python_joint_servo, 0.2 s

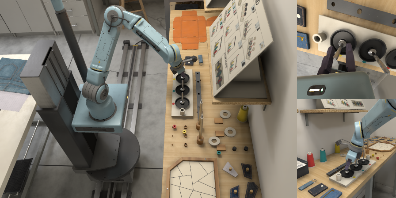R joints -63 36 -73 116 48 59 95, 530 113 68, 31 17 -94, 44 -90 -2, 30. Torso joints 404. Base. Camera 535 -960 1169, -13 63 -77, 99 8 -10
arm.servo_j([-1.105, 0.621, -1.272, 2.030, 0.834, 1.024, 1.661])
arm.gripper.move(0.030)
torso.move(0.404)
base.move(0.000, 0.000, 0.000)

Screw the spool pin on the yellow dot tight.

arm.servo_j([-1.002, 0.567, -1.136, 2.075, 0.966, 0.955, 1.381])
